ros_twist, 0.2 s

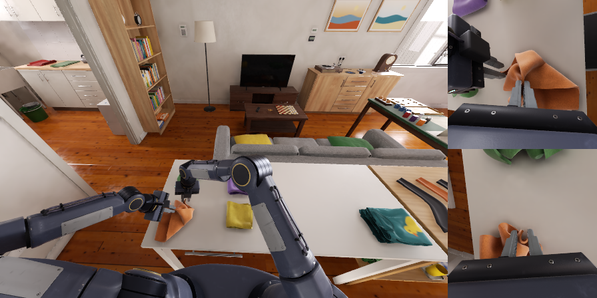R 451 224 892, -7 23 -97, 26 -94 -24, 20. L 371 261 936, 30 -33 -89, -93 12 -35, 4. Base. Camera 57 7 1595, 75 4 -66, 5 -100 0

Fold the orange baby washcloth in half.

right_twist: {linear: {x: -0.005, y: 0.010, z: -0.051}, angular: {x: 0.00, y: 0.00, z: 0.00}}
right_gripper: {position: 0.020}
left_twist: {linear: {x: 0.000, y: 0.000, z: 0.000}, angular: {x: 0.00, y: 0.00, z: 0.00}}
left_gripper: {position: 0.000}
cmd_vel: {linear: {x: 0.000, y: 0.000}, angular: {z: 0.00}}
